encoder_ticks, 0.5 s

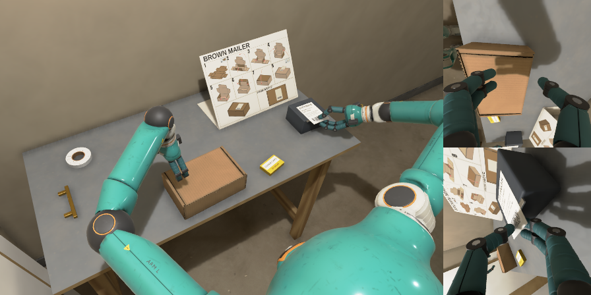R joints 85 107 -105 80 27 44 -118, 532 -544 81, 75 47 -47, -40 -25 -88, 7, tips 0 -13 145, 12 11 147, -12 13 146. L joints 109 45 -65 75 -90 89 52, 613 68 142, 11 -14 -98, 99 -2 11, 70, tips 0 44 145, 12 -43 146, -12 -43 147. Torso joints 405. Base. Camera 4 329 930, 55 -40 -74, -58 -81 1
3013,3264,852,2960,2357,2544,706,7,0,-13,145,12,11,147,-12,13,146,3290,2554,1309,2896,1020,3059,2645,70,0,44,145,12,-43,146,-12,-43,147,405,0,0,2048

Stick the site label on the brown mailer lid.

3013,3263,852,2960,2358,2543,705,0,0,-11,145,12,8,146,-12,6,146,3307,2590,1265,2911,881,3001,2619,71,0,44,146,12,-43,147,-12,-43,147,405,0,0,2048
